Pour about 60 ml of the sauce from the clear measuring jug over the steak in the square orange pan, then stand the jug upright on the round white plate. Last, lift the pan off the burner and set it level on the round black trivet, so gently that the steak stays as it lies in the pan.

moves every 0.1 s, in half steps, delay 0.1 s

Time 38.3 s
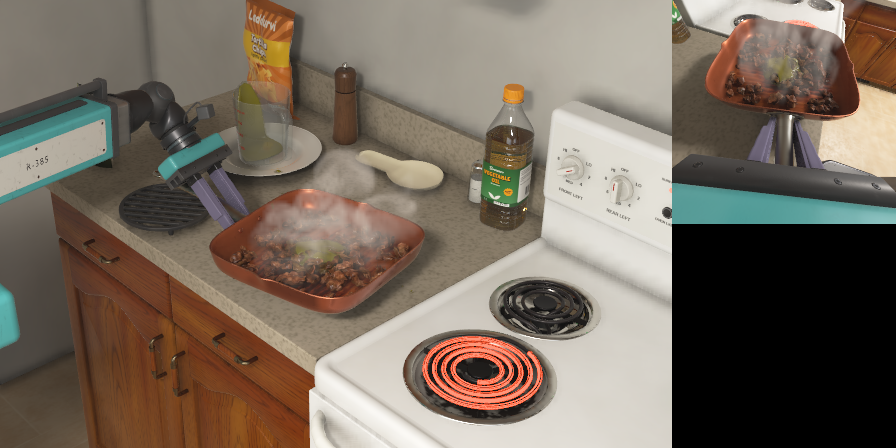C531 R458749667557570458442499419031e406698675

R427494548492494489500
R427494548492492489500
R426496550494492490500
R426496550494492490500
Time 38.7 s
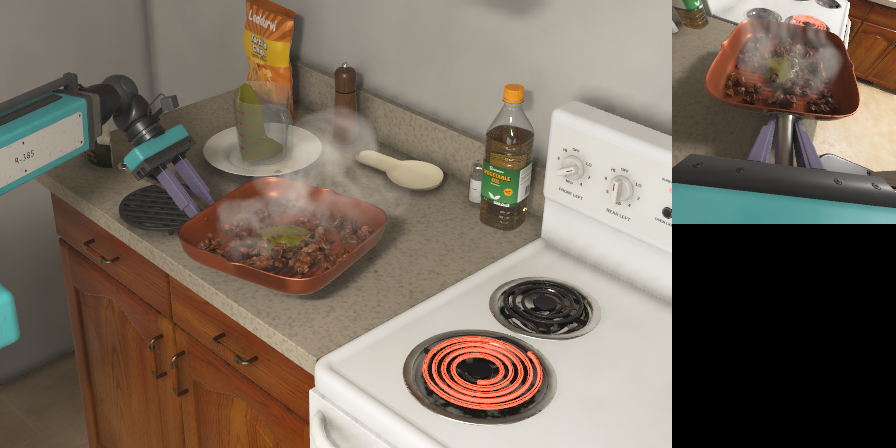C531 R442750678560570461447498415031e391699682

R426496550494492490500
R428496551493492487500
R428496551493494487500
R428496551493494487500
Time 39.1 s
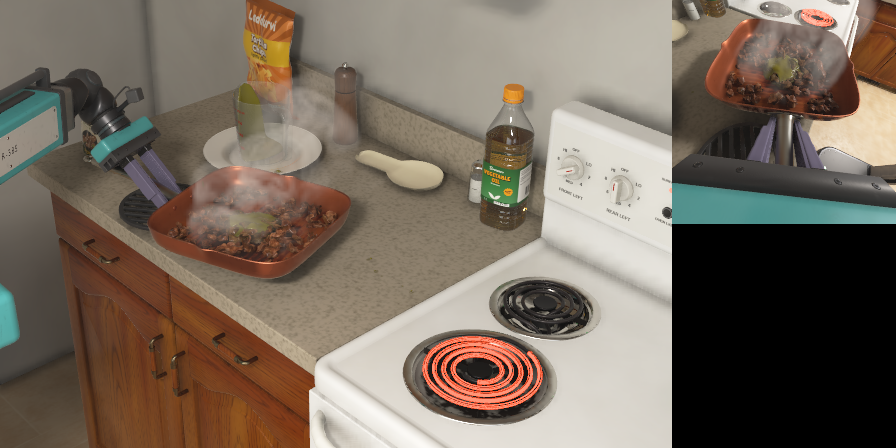C531 R426751690562570464451498413031e377699690

R428498551494492490500
R428498551494492490500
R428498551495494488500
R428496554493494487500
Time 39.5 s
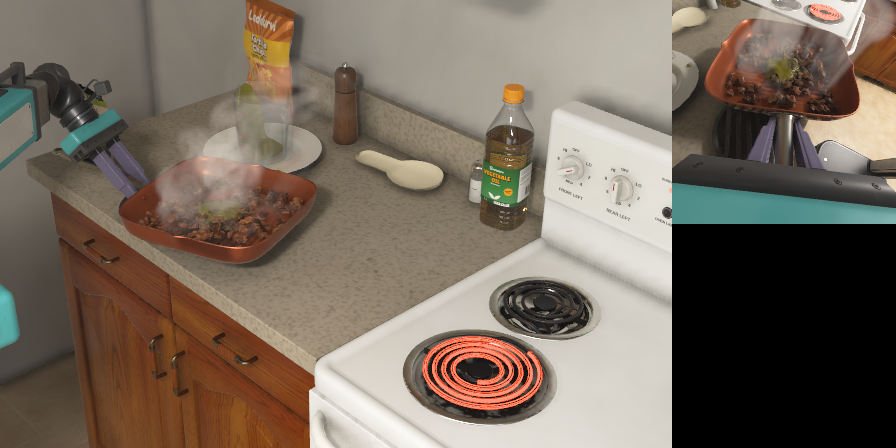C531 R410752701563571468456498410031e364700698

R431496553495494488500
R435498550495494488500
R440498544
R446496540495498488500
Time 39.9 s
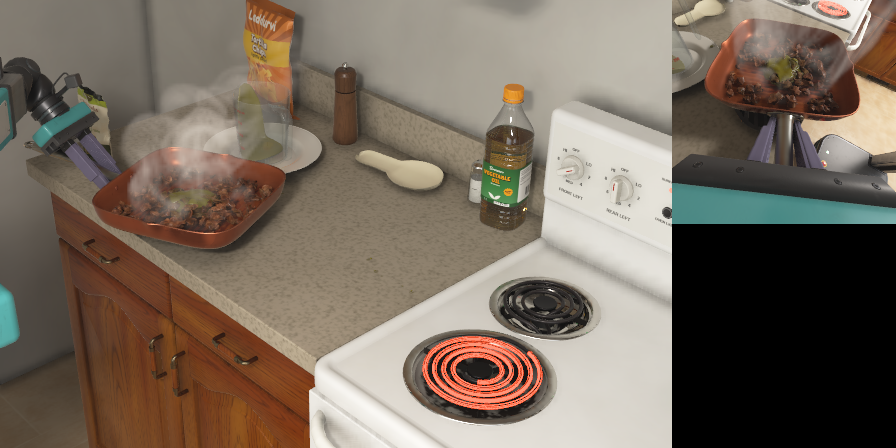C531 R395753713564571470460498408031e350701708

R453494535495498488500
R462494532495496488500
R467494526
R478492518
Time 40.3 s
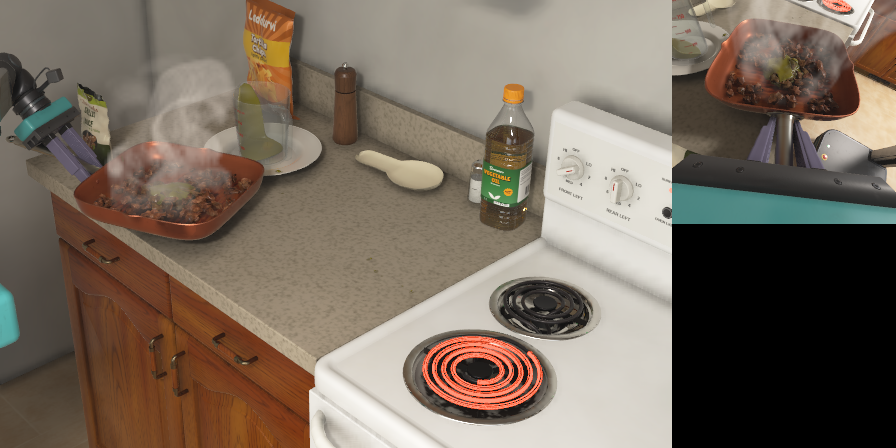C531 R385754721564571471462497408031e341702715

R486492511
R489492508
R489492508496498485500
R496490504497498483500
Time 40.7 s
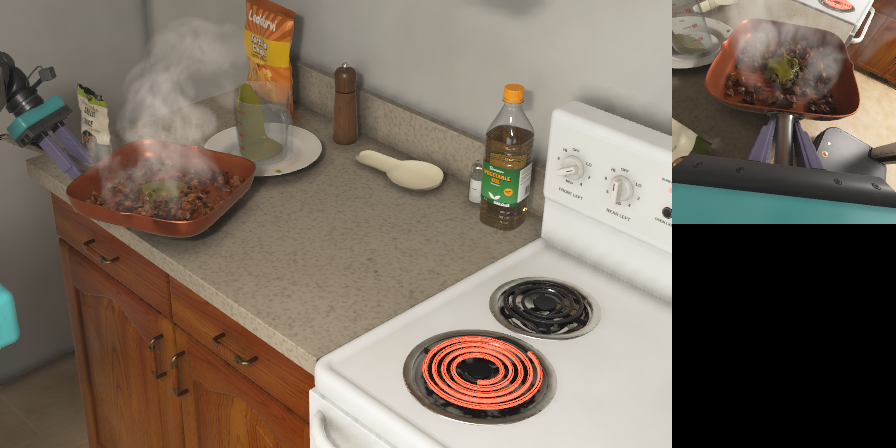C531 R381755724564571471461497408031e338702719

hold
hold
hold
R501490498498500486500
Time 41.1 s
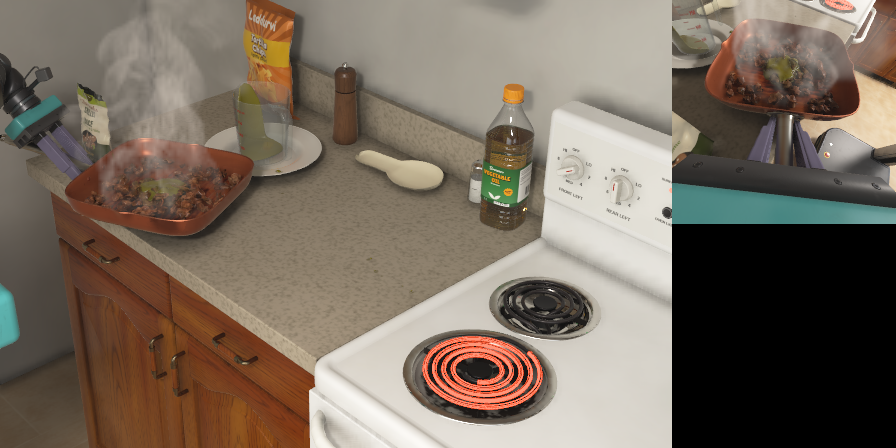C531 R380755724565571472462499407031e336703718

hold
hold
R503492499
R503496499
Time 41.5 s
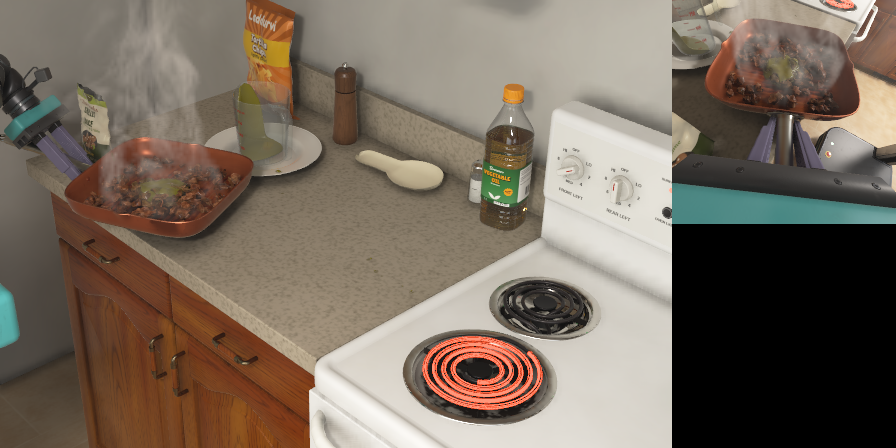C531 R380755724565571473462500407031e336703718

R503500499
R503500499
R503500499
R501500498
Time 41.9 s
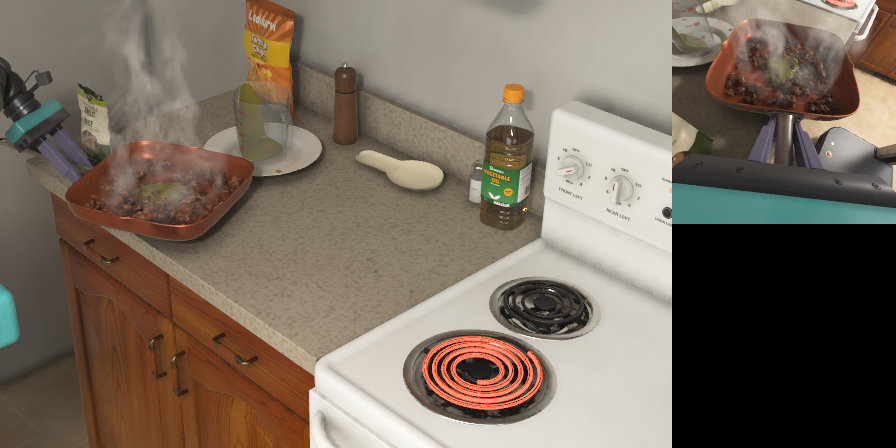C531 R380757724565571473462500408031e336704718

R501500498
R501498498
R503500499
R503500499
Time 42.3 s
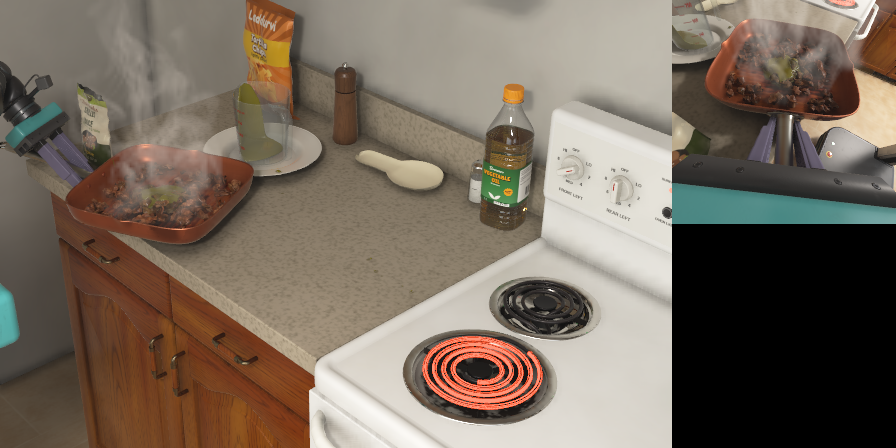C531 R380759724566570473462500407031e336706718

R498492499
R500490500
hold
hold
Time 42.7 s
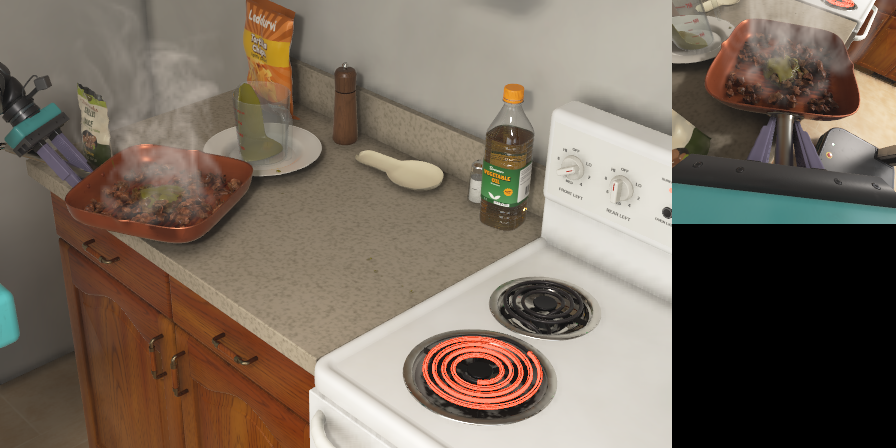C531 R380759724566570473462500408031e335707718

hold
hold
hold
R504494497498500490500
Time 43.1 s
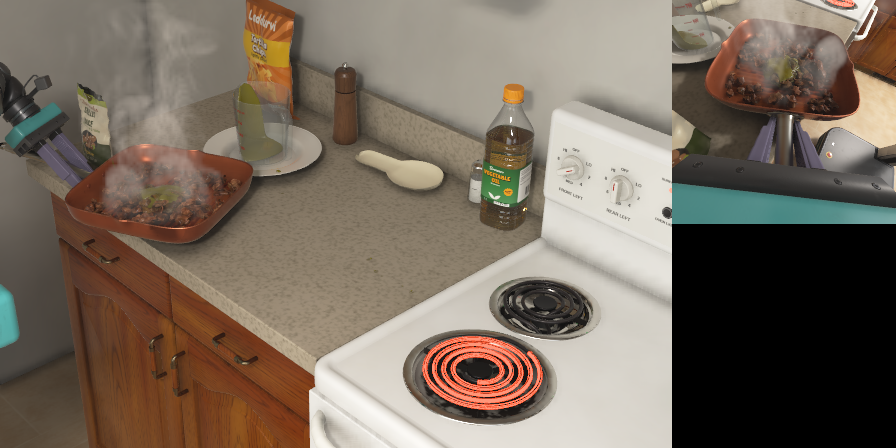C531 R380759724566570473462500408031e336706718

R505500498504500506525
hold
hold
hold
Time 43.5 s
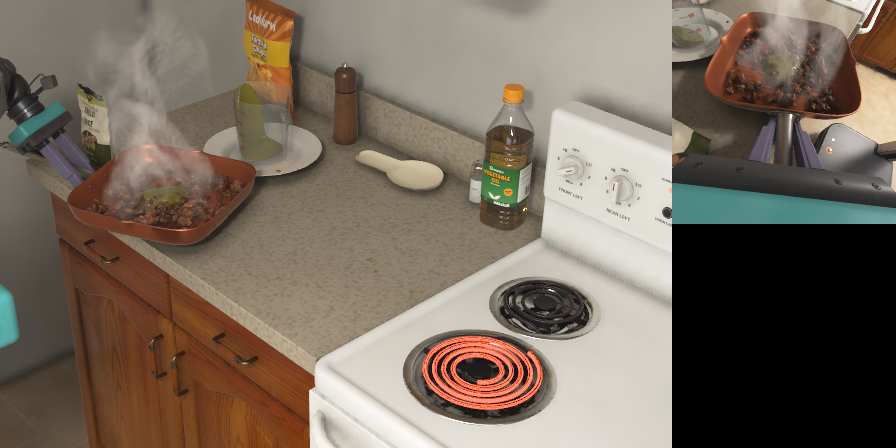C531 R381759724563573474462500408036e338705717

hold
hold
R498500499
R493494501
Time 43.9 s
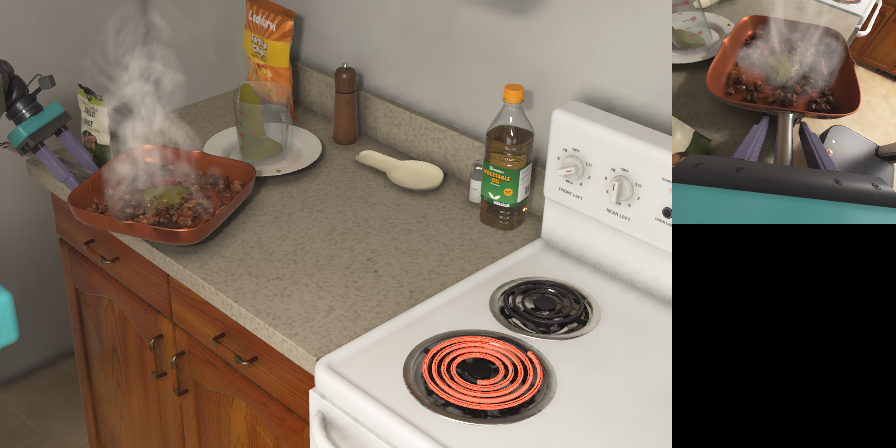C531 R381759724564572474462500408056e337705718

R487486504
R477472511
R468456515
R466440514
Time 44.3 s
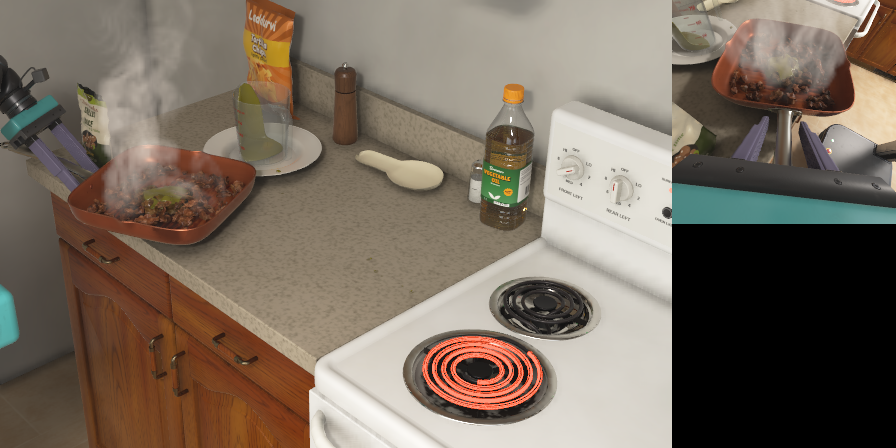C531 R377754726564572474462500408056e335703719

R472430511
R480424508
R484422505
R487428504
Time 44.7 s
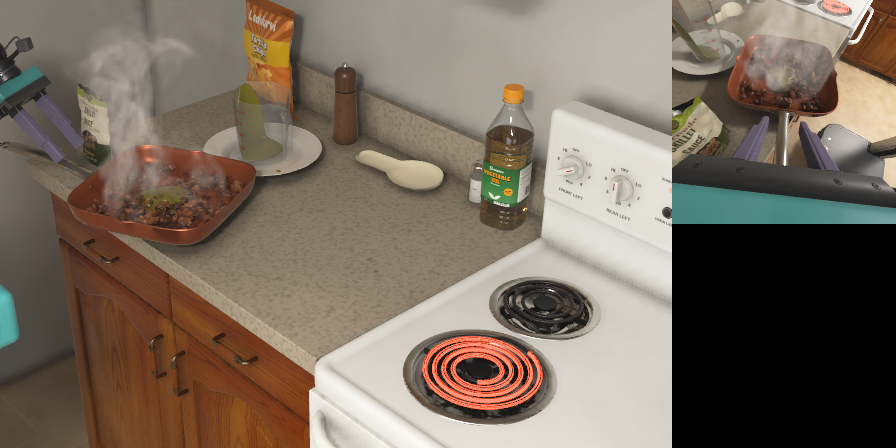C531 R371739728564572474462500407056e330690721

R491438504
R494456504
R496472503
R497486501
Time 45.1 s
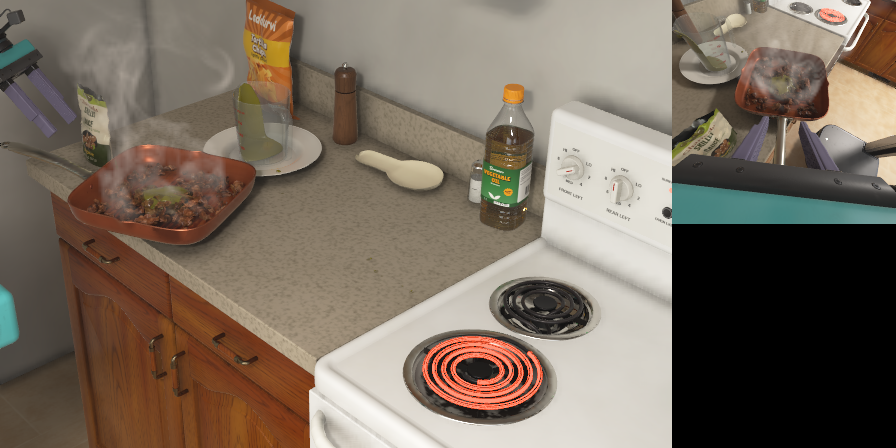C531 R369728729564573474462500407056e328679722

hold
hold
hold
hold
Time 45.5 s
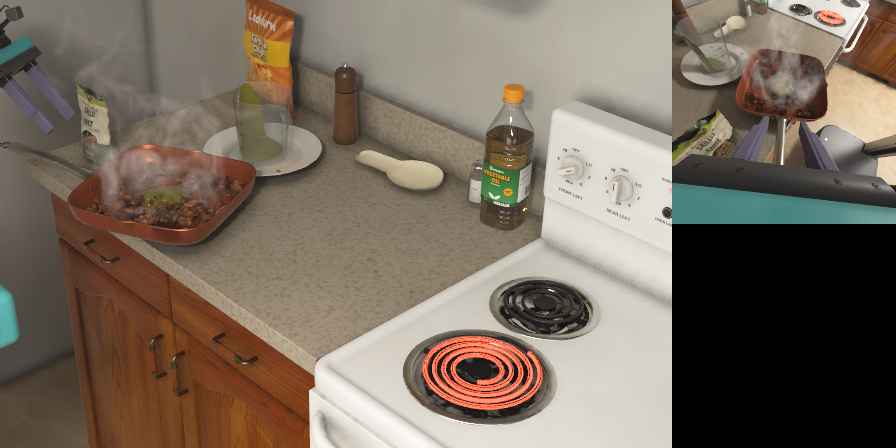C531 R369726729564572474462500408056e327678722

hold
hold
hold
hold
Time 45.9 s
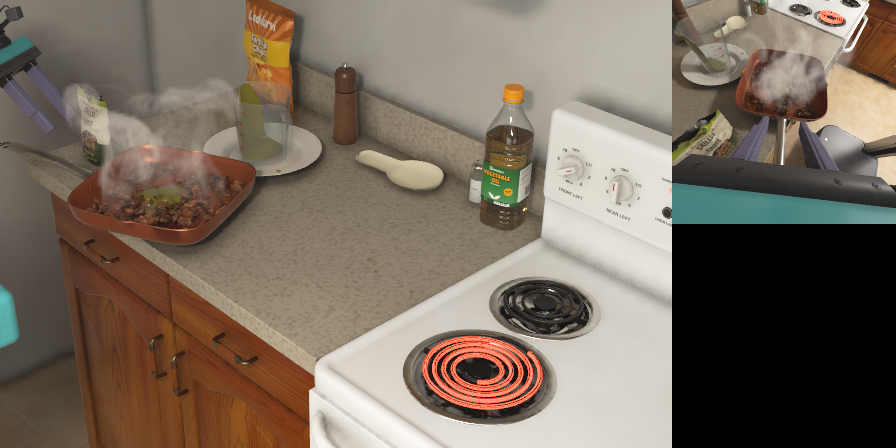C531 R369726729564572474462500408056e327678722

hold
hold
hold
hold
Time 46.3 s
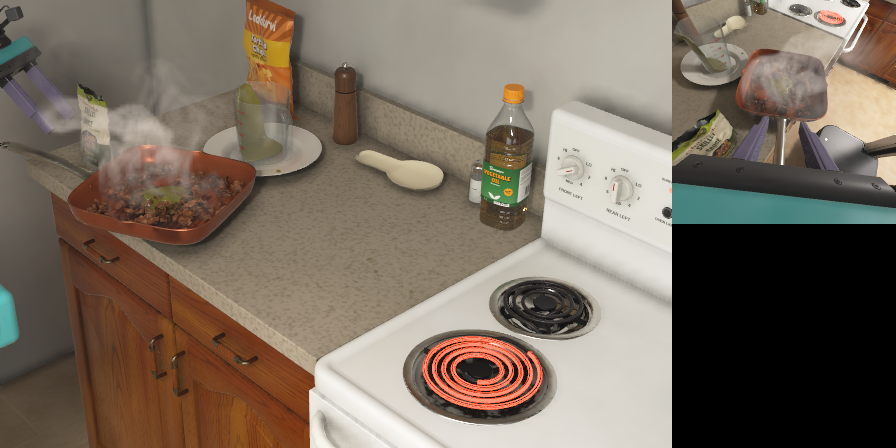C531 R369726729564572474462500408056e327678722

hold
hold
hold
hold
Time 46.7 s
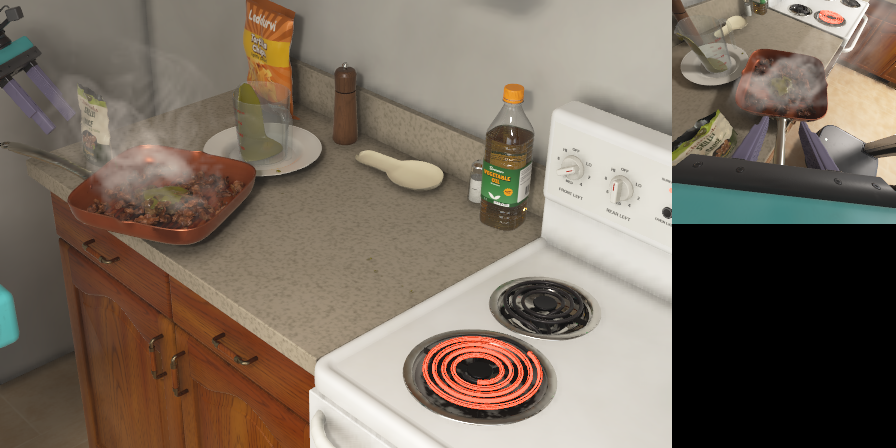C531 R369726729564572474462500408056e327678722

done
